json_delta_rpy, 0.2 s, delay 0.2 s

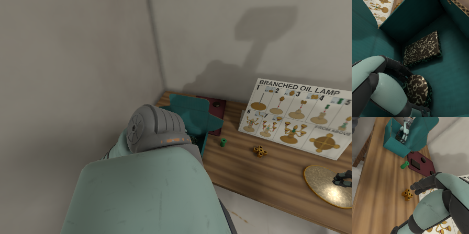R 481 35 221, 1 2 -100, -38 92 1, 81, tips 13 -10 103, 18 89 104, 3 90 105. L 98 466 16, 0 1 -100, -98 20 0, 54, tips 12 -5 104, 18 -72 105, 3 -71 105. Base. Head 78 46. Camera 54 80 603, 8 68 -73, 97 -21 -9

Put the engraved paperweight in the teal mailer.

{"left": {"position": {"x": -0.7, "y": 0.2, "z": 20.2}, "grip": 0.75, "thumb": {"thumb_x": 0.0, "thumb_y": -1.8, "thumb_z": 0.0}}}
